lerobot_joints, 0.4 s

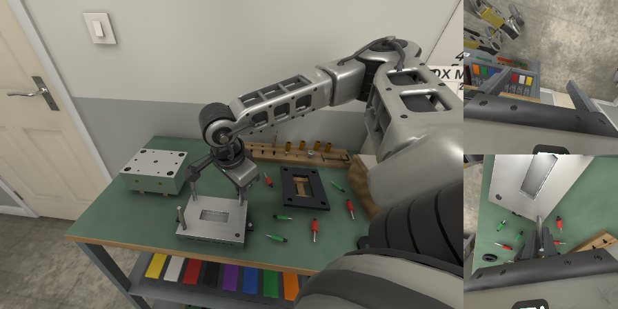R joints 113 58 -121 127 -93 90 -22, 346 -286 88, -1 -29 -96, 100 -4 0, 11. L joints 137 65 -116 123 115 -94 9, 335 260 223, 0 0 -100, 72 69 0, 110. Torso joints 391. Base. Head -40 36. Camera 107 -56 440, 62 -51 -59, -64 -77 0
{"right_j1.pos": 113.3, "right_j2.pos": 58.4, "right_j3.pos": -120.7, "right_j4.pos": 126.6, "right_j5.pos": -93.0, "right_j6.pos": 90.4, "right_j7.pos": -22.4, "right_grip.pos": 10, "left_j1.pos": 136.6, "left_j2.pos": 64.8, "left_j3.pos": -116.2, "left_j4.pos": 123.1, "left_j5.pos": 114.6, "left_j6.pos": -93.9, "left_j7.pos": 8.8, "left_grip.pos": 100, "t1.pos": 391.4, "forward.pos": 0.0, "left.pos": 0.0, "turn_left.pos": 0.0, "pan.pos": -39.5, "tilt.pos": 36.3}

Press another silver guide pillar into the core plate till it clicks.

{"right_j1.pos": 112.0, "right_j2.pos": 58.2, "right_j3.pos": -121.2, "right_j4.pos": 126.4, "right_j5.pos": -94.4, "right_j6.pos": 89.3, "right_j7.pos": -21.9, "right_grip.pos": 0, "left_j1.pos": 136.5, "left_j2.pos": 64.7, "left_j3.pos": -116.2, "left_j4.pos": 123.0, "left_j5.pos": 114.6, "left_j6.pos": -93.8, "left_j7.pos": 8.8, "left_grip.pos": 100, "t1.pos": 391.3, "forward.pos": -0.1, "left.pos": 0.0, "turn_left.pos": 0.0, "pan.pos": -39.5, "tilt.pos": 36.3}
